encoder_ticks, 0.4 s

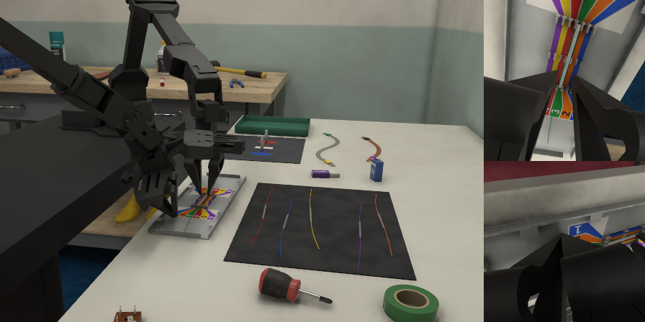R joints 58 32 96 1 25 46, 345 -14 16, 23 38 -89, -24 91 33, 0. L joints 50 37 80 0 63 139, 373 88 24, -1 0 -100, -100 2 1, 14. Camera 595 -742 347, -17 94 -30, 98 18 1
2707,2413,3140,2055,2337,2573,0,2622,2466,2962,2054,2766,3633,14

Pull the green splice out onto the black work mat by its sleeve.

2707,2413,3139,2055,2337,2573,0,2618,2475,2965,2055,2757,3623,14
